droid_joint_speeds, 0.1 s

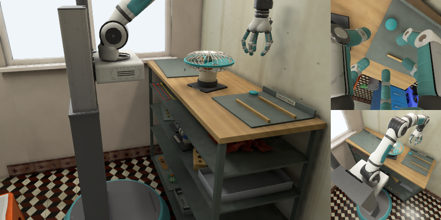R joints 10 38 70 1 73 104, 696 -105 1122, -1 2 -100, -41 -91 -2, 72, tips 0 -51 147, 38 -12 147, 23 32 147, -24 33 147, -38 -12 147. Torso joints 742. Base. Camera -49 -1188 1359, 25 88 -40, 96 -27 0

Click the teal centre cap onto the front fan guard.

[0.02, 0.18, 0.04, -0.01, -0.21, -0.11, 0.62, 0.000, 0.039, 0.000, -0.034, 0.011, 0.000, -0.020, -0.028, 0.000, 0.011, -0.019, 0.000, 0.037, 0.010, 0.000, 0.000, 0.000, 0.000, 0.00]
